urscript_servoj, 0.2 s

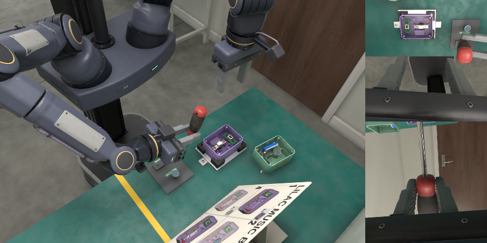R joints 40 50 27 102 50 49 40, 497 -116 990, 23 94 -26, -97 24 -1, 26. L joints -30 48 2 58 -19 85 20, 532 -22 1136, 0 0 -100, -26 -97 0, 56. Torso joints 577. Base. Camera 769 -506 1624, -39 49 -78, 75 66 4
servoj([0.6970, 0.8658, 0.4652, 1.7843, 0.8671, 0.8580, 0.6914]) # right
rq_move(194) # right
servoj([-0.5292, 0.8329, 0.0425, 1.0158, -0.3263, 1.4886, 0.3555]) # left
rq_move(125) # left
set_torso([0.577])
set_base([0.000, 0.000, 0.0000])

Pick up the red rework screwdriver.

servoj([0.6724, 1.0278, 0.5850, 1.7472, 0.9972, 0.8231, 0.5888]) # right
rq_move(255) # right
servoj([-0.5290, 0.8317, 0.0425, 1.0163, -0.3261, 1.4889, 0.3550]) # left
set_base([0.000, 0.000, 0.0003])
